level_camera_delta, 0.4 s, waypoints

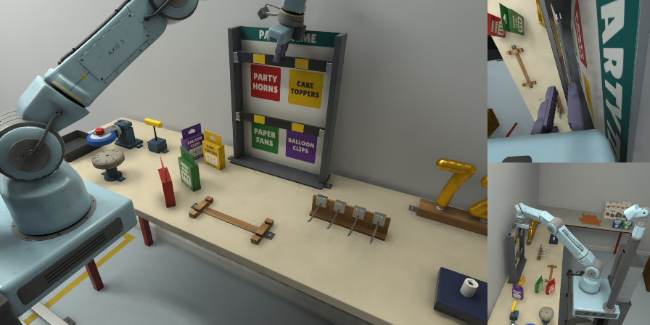R 98 214 924, -20 96 17, 52 -4 85, 18. Camera 598, -1 52 86, 100 3 0

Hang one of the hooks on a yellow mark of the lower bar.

R494469489500500500500
